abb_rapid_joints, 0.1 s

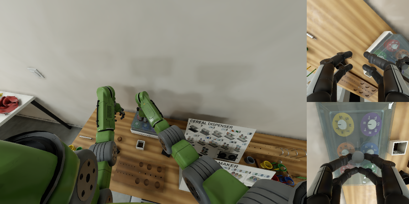R joints -38 33 27 32 144 111 6, 524 152 143, 0 0 -100, -100 7 0, 24, tips 18 -19 146, 18 20 146, -18 6 142, -18 -5 142. L joints 20 -22 84 46 128 137 -128, 462 337 219, 0 0 -100, 56 -83 0, 26, tips 18 21 147, 18 -21 147, -18 -21 146, -18 20 146. Torso joints 813. Base. Camera 110 15 875, 63 10 -77, 16 -99 0
T_ROB_R: MoveAbsJ [-38.2,33.2,26.5,31.7,144.0,111.3,6.2], vmax, fine, tool0;
T_ROB_R: g_MoveTo 23.5;
T_ROB_R: Set_thumb [18.5,-19.3,146.4];
T_ROB_R: Set_index [18.4,20.2,146.4];
T_ROB_R: Set_middle [-18.4,6.1,141.6];
T_ROB_R: Set_ring [-18.4,-5.2,141.7];
T_ROB_L: MoveAbsJ [20.0,-22.4,83.7,46.3,128.3,136.8,-127.6], vmax, fine, tool0;
T_ROB_L: g_MoveTo 26.2;
T_ROB_L: Set_thumb [18.3,20.8,146.7];
T_ROB_L: Set_index [18.4,-21.4,146.9];
T_ROB_L: Set_middle [-18.4,-20.8,146.5];
T_ROB_L: Set_ring [-18.4,20.2,146.0];
Set_torso [812.8];
Set_base [0.0,0.0,0.0];

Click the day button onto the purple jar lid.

T_ROB_R: MoveAbsJ [-38.2,33.1,26.7,31.7,143.8,111.6,6.1], vmax, fine, tool0;
T_ROB_R: g_MoveTo 8.8;
T_ROB_R: Set_thumb [18.5,-2.2,139.4];
T_ROB_R: Set_index [18.4,-6.2,134.9];
T_ROB_R: Set_middle [-18.4,-3.3,137.2];
T_ROB_R: Set_ring [-18.4,4.1,137.4];
T_ROB_L: MoveAbsJ [20.0,-22.5,83.7,46.4,128.3,136.8,-127.6], vmax, fine, tool0;
T_ROB_L: g_MoveTo 26.7;
T_ROB_L: Set_thumb [18.6,21.0,146.7];
T_ROB_L: Set_index [18.4,-21.2,146.9];
T_ROB_L: Set_middle [-18.4,-20.6,146.5];
T_ROB_L: Set_ring [-18.4,19.9,146.0];
Set_base [0.0,-0.1,0.0];
